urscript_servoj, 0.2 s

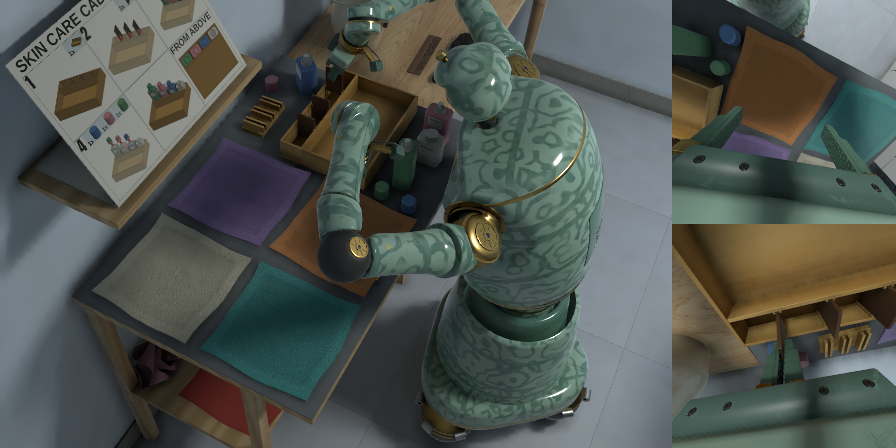R joints 134 54 -103 115 -126 99 -140, 584 -259 106, 36 -6 -93, 17 98 0, 4. L joints 148 45 -93 126 163 -114 119, 406 162 187, 0 0 -100, 0 100 0, 110. Torso joints 123. Base. Camera 120 1198 1481, 18 -58 -79, -95 -31 1
servoj([2.3374, 0.9505, -1.7935, 2.0117, -2.1996, 1.7327, -2.4395]) # right
rq_move(245) # right
servoj([2.5781, 0.7863, -1.6210, 2.2014, 2.8408, -1.9982, 2.0844]) # left
rq_move(0) # left
set_torso([0.123])
set_base([0.000, 0.000, 0.0000])

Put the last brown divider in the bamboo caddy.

servoj([2.3257, 0.9530, -1.7964, 2.0196, -2.2075, 1.7224, -2.4274]) # right
rq_move(254) # right
set_base([0.000, 0.000, 0.0002])
